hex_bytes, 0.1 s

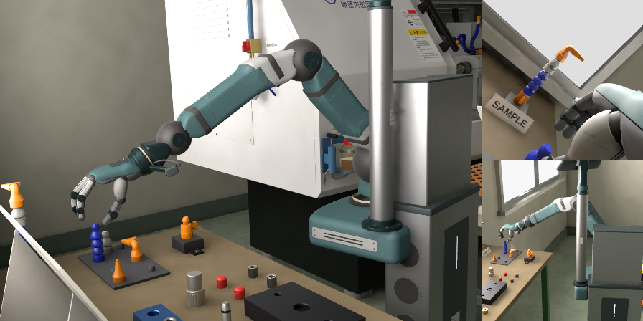R -322 312 1097, -37 91 -17, -84 -41 -36, 37, tips 15 21 124, 21 72 125, 4 73 125. Base. Camera 415, -1 19 98, 100 5 0

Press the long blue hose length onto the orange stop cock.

8087CC86B8008008009E2800800800800800800800800800800800800
